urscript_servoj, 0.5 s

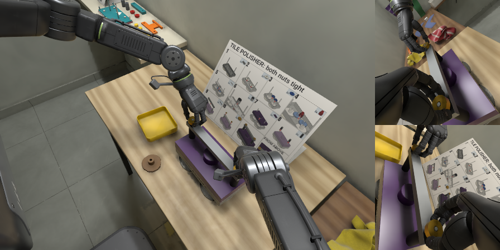R joints 52 41 -85 95 47 -38 19, 496 -98 168, -1 -1 -100, 70 71 -2, 22, tips 11 23 104, 20 57 105, 5 58 105, -8 33 51, -18 33 46. L joints 57 38 -85 78 100 -45 -59, 504 116 168, 0 1 -100, -11 99 1, 21, tips 16 -23 104, 21 -56 105, 4 -57 104, -8 -34 51, -18 -33 46. Torso joints 941. Base. Camera 213 -239 724, 38 49 -79, 80 -60 0
servoj([0.9015, 0.7170, -1.4810, 1.6569, 0.8225, -0.6642, 0.3297]) # right
rq_move(185) # right
set_thumb([0.011, 0.023, 0.104]) # right
set_index([0.020, 0.057, 0.105]) # right
set_middle([0.005, 0.058, 0.105]) # right
set_ring([-0.008, 0.033, 0.051]) # right
set_little([-0.018, 0.033, 0.046]) # right
servoj([0.9875, 0.6628, -1.4867, 1.3612, 1.7383, -0.7788, -1.0305]) # left
rq_move(190) # left
set_thumb([0.016, -0.023, 0.104]) # left
set_index([0.021, -0.056, 0.105]) # left
set_middle([0.004, -0.057, 0.104]) # left
set_ring([-0.008, -0.034, 0.051]) # left
set_little([-0.018, -0.033, 0.046]) # left
set_torso([0.941])
set_base([0.000, 0.000, 0.0000])

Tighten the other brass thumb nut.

servoj([0.6536, 0.5894, -1.2340, 1.7594, 0.2117, -1.1781, 1.1781]) # right
rq_move(227) # right
set_thumb([0.015, 0.033, 0.101]) # right
set_index([0.019, 0.051, 0.104]) # right
set_middle([0.005, 0.052, 0.103]) # right
set_ring([-0.008, 0.034, 0.048]) # right
set_little([-0.018, 0.034, 0.044]) # right
servoj([1.0164, 0.4904, -1.4315, 1.0651, 1.8856, -1.1790, -1.6355]) # left
rq_move(227) # left
set_thumb([0.010, -0.027, 0.103]) # left
set_index([0.020, -0.056, 0.105]) # left
set_middle([0.005, -0.054, 0.104]) # left
set_ring([-0.008, -0.035, 0.048]) # left
set_little([-0.018, -0.035, 0.044]) # left
set_base([0.000, 0.000, -0.0003])
